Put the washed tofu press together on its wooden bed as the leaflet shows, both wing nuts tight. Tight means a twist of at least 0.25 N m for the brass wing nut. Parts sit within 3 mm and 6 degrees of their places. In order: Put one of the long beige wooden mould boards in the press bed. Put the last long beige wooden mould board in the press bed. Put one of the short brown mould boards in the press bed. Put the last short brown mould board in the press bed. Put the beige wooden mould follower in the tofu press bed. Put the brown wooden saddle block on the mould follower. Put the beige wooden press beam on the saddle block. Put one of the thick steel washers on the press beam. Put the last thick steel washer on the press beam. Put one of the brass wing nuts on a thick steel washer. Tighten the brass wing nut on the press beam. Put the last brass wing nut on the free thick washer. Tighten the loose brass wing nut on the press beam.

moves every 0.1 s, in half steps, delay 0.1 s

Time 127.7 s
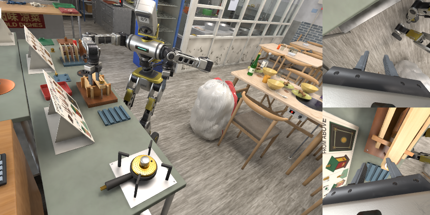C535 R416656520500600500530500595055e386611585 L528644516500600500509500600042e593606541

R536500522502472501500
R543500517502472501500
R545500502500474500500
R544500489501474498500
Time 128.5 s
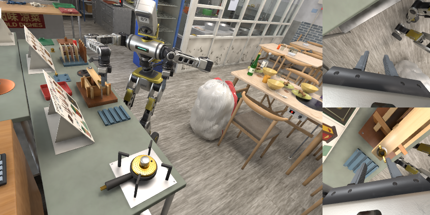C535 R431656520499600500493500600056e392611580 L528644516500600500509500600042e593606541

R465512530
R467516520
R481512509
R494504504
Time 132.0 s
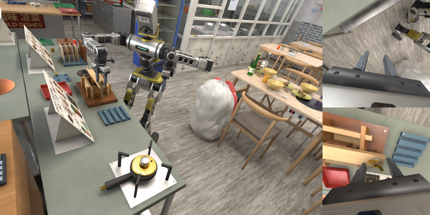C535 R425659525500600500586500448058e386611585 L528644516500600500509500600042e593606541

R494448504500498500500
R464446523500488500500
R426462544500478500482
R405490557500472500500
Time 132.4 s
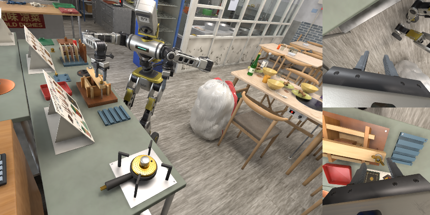C535 R420649528500600500589500454058e381607591 L528644516500600500509500600042e593606541

R400514559501470498500
R399526560503470499500
R396530561502470501500
R396530561499468502500
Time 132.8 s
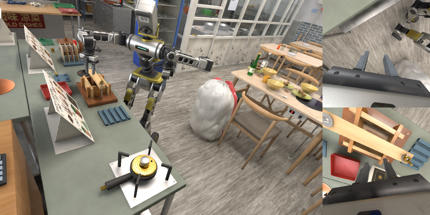C535 R400651540500600500596500472040e372610605 L528644516500600500509500600042e593606541

R399530560500468500500
R399528560500470500500
R399528560502470501500
R399528560502470501500
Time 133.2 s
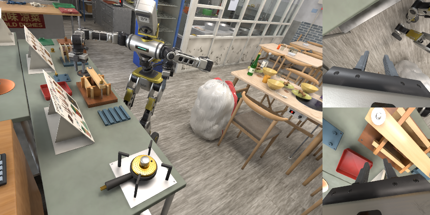C535 R375659555500600500600500498040e364614628 L528644516500600500509500600042e593606541

R399530560500470500500e493504567
R397530560499468502500e497500562
R399530560499468502500
R399530560500470500500
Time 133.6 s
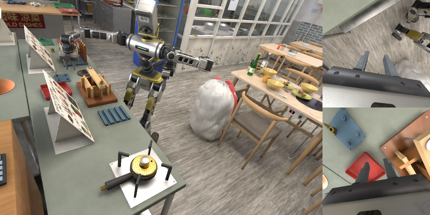C535 R356664567500600500598500518040e363615638 L528644516500600500509500600042e593605541

R398530562500470500500
R399530560499468502500
R400530559501468503500
R409532554502472501500
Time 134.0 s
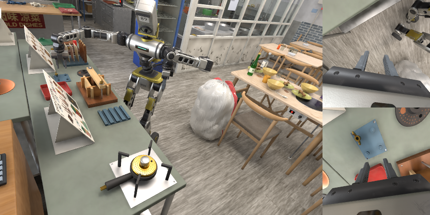C535 R331672582500600500590500543040e364617646 L528644516500600500509500600042e594605541

R423536545500476500500
R452542529499486502500
R480544511499494502500
R496530500
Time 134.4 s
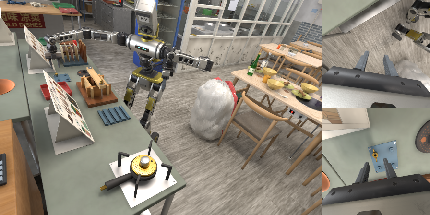C535 R317681591500600500583500555040e364619645 L528644516500600500509500600042e594605541

R499514497
hold
hold
hold
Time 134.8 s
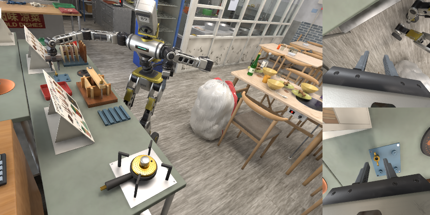C535 R316684590500600500583500556040e364619644 L528644516500600500509500600042e594605541

R502518501
R502536501
R500544500
R500538500
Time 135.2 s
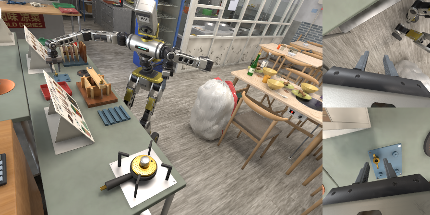C535 R316690590500600500583500556040e364621643 L528644516500600500509500600042e593605541

R500524500
R500512500
hold
hold
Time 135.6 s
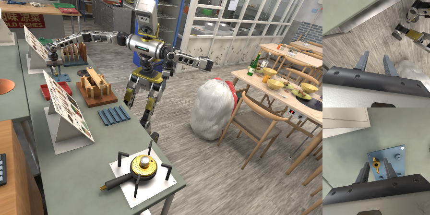C535 R316693591500600500583500556040e364622643 L528644516500600500509500600042e593605541

R500500500500500500460
hold
hold
hold
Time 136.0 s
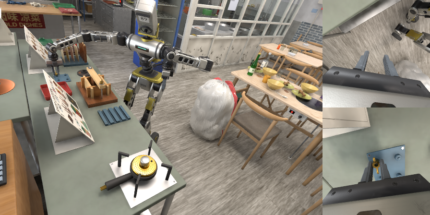C535 R316693591500600500583500556020e364622643 L528644516500600500509500600042e593605541

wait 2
R508474497
R524448495
R555436489
R585434485
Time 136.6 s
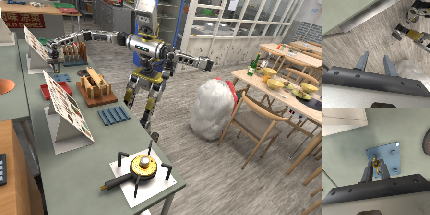C535 R320686590500600500583501556020e364621645 L528644516500600500509500600042e593605541

R602436482
R609438480
R610438478
R610438478
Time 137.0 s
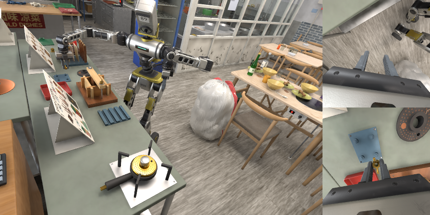C535 R345670585499600499583501556020e365616655 L528644516500600500509500600042e593605541

R610440478e499486493 Le500502500
R610440478501498498500
R612440479
R610442478
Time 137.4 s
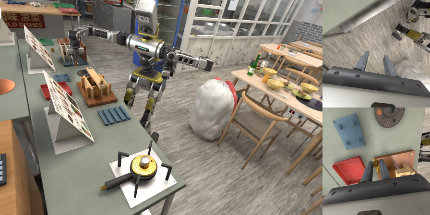C535 R369657580499600500583501556020e365614652 L528644516500600500509500600042e593606541

R605448481
R595460483
R565494487
R534524493
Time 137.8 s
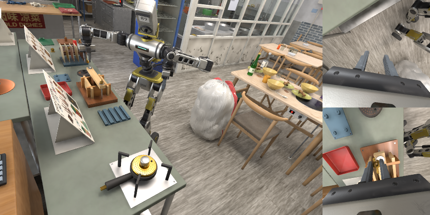C535 R388650577499600500583501556020e364612642 L528644516500600500509500600042e593606541

R512526497
hold
R501502498
hold
hold
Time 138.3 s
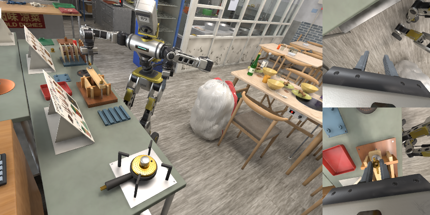C535 R390653576500600500583500556020e364613642 L528644516500600500509500600042e593606541

hold
R499508502
R498514504
R499514502501500498500
R500510500
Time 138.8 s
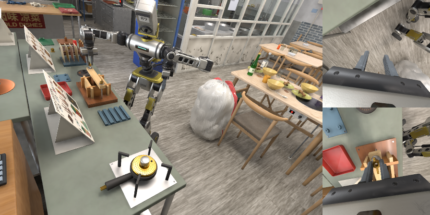C535 R390655577500600500583500556020e364614643 L528644516500600500509500600042e593606541

R500512500
R500512500e500496504 Le498500499
R500508500
hold
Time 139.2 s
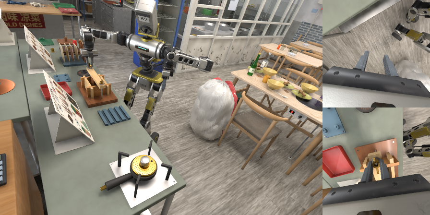C535 R390657577501600500583499556020e364613643 L528644516500600500509500600042e593606541

hold
R500504500500544500500
R500504500500590500500
R500504500500608500500
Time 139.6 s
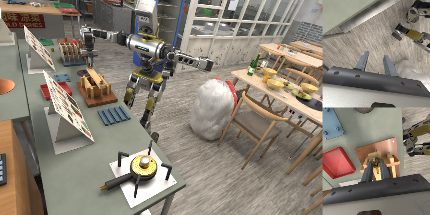C535 R390657577501600500593499537020e364613643 L528644516500600500509500600042e593606541

R500504500500610500500
R500504500500608500500
R500504500500608500500e503492503
R500504500500610500500
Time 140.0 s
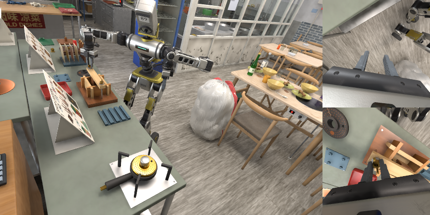C535 R390657577500600500591499458020e364613643 L528644516500600500509500600042e593606541

R499504502500610500500
R499502502500608500500
R499498502500610500500
R499496502500610500500
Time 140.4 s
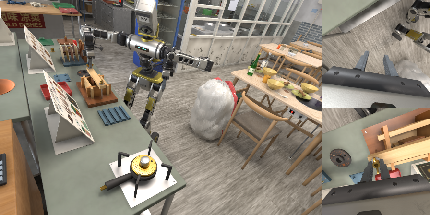C535 R390657577500600499531499405020e364613643 L528644516500600500509500600042e593606541

R499494502500602500500
R499494502500564500500
hold
hold
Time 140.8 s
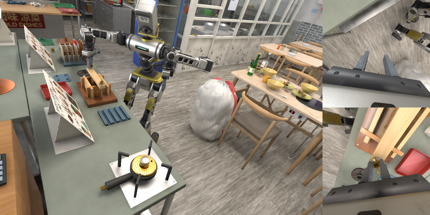C535 R390657576500600500474500404020e364613643 L528644516500600500509500600042e593606541

hold
R499494502500500500536
hold
hold
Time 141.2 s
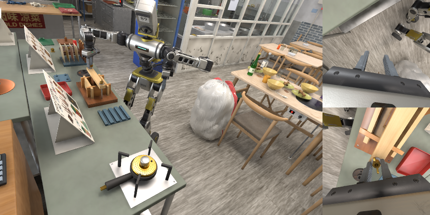C535 R390657577500600500473500404054e364613643 L528644516500600500509500600042e593606541

hold
R494496504
R483488514
R478486525
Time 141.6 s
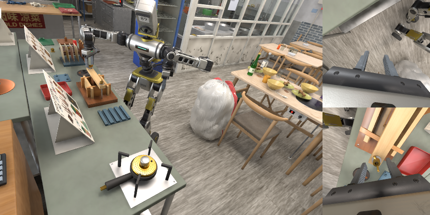C535 R388655578500600500473500404056e364613645 L528644516500600500509500600042e593606541

R480494535501500498500
R486500542501494498500
R490502543500484500500
R500500539502476501500
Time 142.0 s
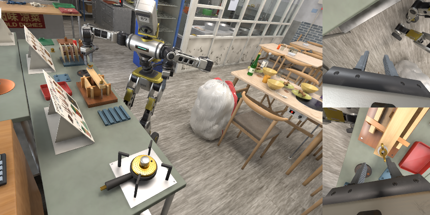C535 R385655586500600499479499402056e365613655 L528644516500600500509500600042e593606541

R512500532502474501500
R523500521500472500500
R527500512500472500500
R529502498502472501500
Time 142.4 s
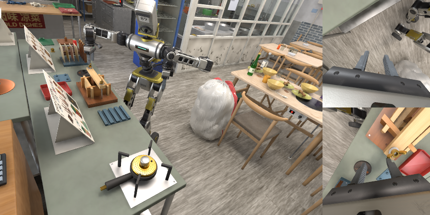C535 R389655591500600499499499400056e366613659 L528644516500600500509500600042e593606541

R530502482503472499500
R529500473501472498500
R526500470498474499500
R515500467500474500500e495492463
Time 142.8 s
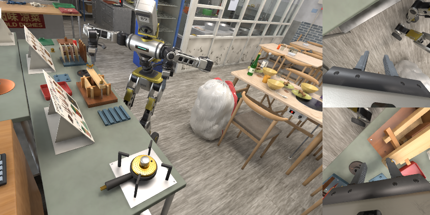C535 R395655587500600500519500402055e365613651 L528644516500600500509500600042e593606541

R494500464500474500500
R477500464498474499500
R469500467498472499500
R462500477500472500500
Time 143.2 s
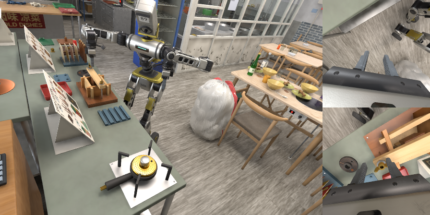C535 R391655579500600500539500408055e364612645 L528644516500600500509500600042e593606541

R456500491499474502500
R451500502499474502500
R447500505500474500500
R454500510500474500500
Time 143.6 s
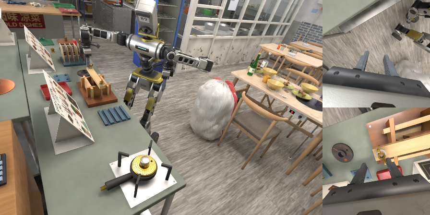C535 R381655579500600500558500418056e364613648 L528644516500600500509500600042e593606541

R471500520500474500500
R487502529499474502500
R498502534499474502500
R509500530500474500500
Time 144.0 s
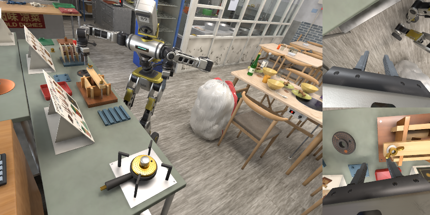C535 R377655584500600500573500431056e365613654 L528644516500600500509500600042e593606541

R522500519500474500500
R533500510502472501500
R542500510502472501500
R541500501501474498500
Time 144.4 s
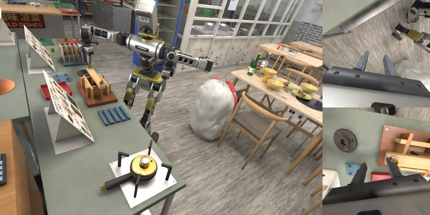C535 R382655587499600500584500445055e366613656 L528644516500600500509500600042e593606541

R532500486501474498500
R522500470500472500500
R514500458500472500500
R505500454500474500500
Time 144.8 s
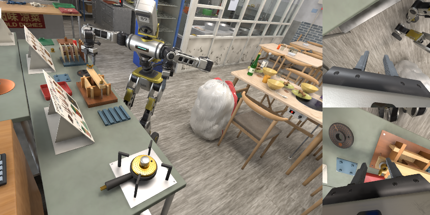C535 R389655582500600500594501466055e364613648 L528644516500600500509500600042e593606541

R491500457500474500500
R477500459498474499500
R465500461498474499500e501496474
R463500466500474500500e499494482
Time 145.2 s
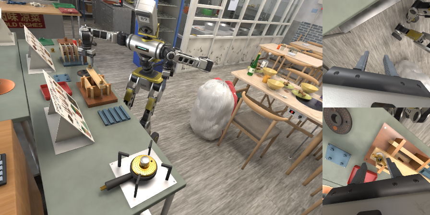C535 R385655573500600500599500486056e364613640 L528644516500600500509500600042e593606541

R462500477500474500500
R466502494499474502500
R469502510499474502500
R477500523500474500500
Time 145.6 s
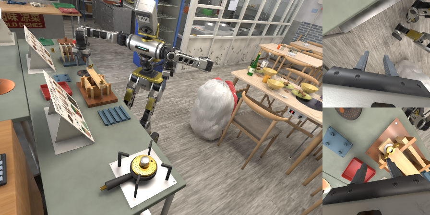C535 R377655571500600500600500506056e364613640 L528644516500600500509500600042e593606541

R486500527500474500500
R499500528500474500500
R512500532500472500500
R517500527500478500500
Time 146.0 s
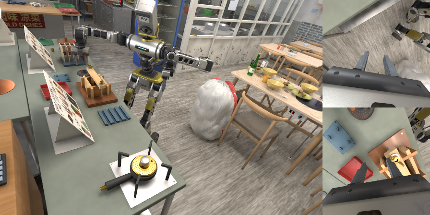C535 R377655577500600500596500526055e364613647 L528644516500600500509500600042e593606541

hold
R503500503
hold
hold
R512500512500488500500
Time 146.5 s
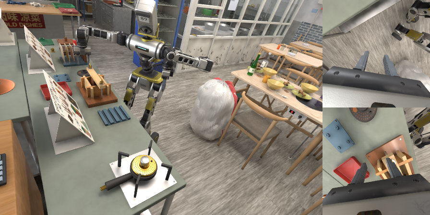C535 R378655578500600500595500530055e364613648 L528644516500600500509500600042e593606541

R524502519500476500500
R534502508500472500500
R538500488500472500500
R539500476502472501500
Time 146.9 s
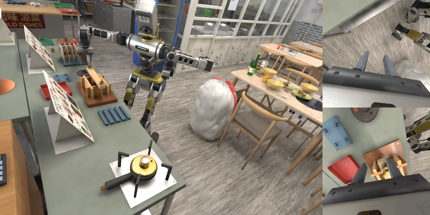C535 R383656580500600500589500545055e364613648 L528644516500600500509500600042e593606541

R533500469501474498500
R521500461501474498500
R509500456500474500500
R505500450500474500500
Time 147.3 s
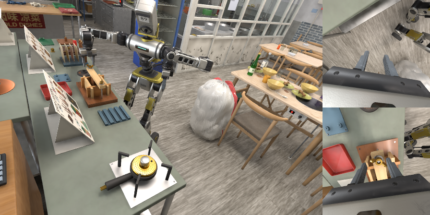C535 R389656573500600501578499563056e363613637 L528644516500600500509500600042e593606541

R501500448498474499500e504494451
R490500463498474499500e503494469
R477500479497474501500e502496490
R467500490497474501500
